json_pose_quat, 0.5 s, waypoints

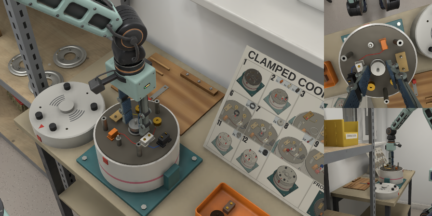R 450 -9 890, 0 0 -100, -11 99 0, 43. Base. Camera 43 -602 1754, 42 51 -75, 76 -65 -2
{"arm": {"position": [0.450, -0.009, 0.890], "rotation": [0.000, -0.057, 0.998, -0.001], "gripper": 0.043}, "base": [0.000, 0.000, 0.000]}

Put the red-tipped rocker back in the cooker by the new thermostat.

{"arm": {"position": [0.465, 0.006, 0.921], "rotation": [0.001, -0.058, 0.998, -0.002], "gripper": 0.026}}
